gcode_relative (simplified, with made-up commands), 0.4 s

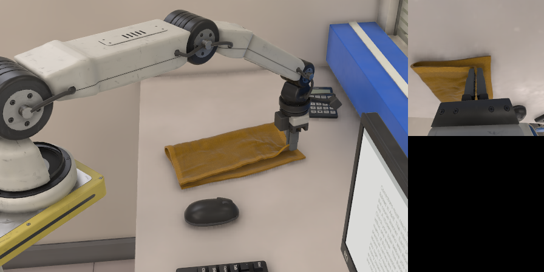R 721 -71 31, 0 0 -100, -49 -87 0, 3. Camera -187 -602 758, 62 55 -56, 65 -76 -3

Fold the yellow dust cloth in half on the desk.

G91 G1 X-6.4 Y21.1 Z51.7 A0.0 B0.0 C0.0 S2.5
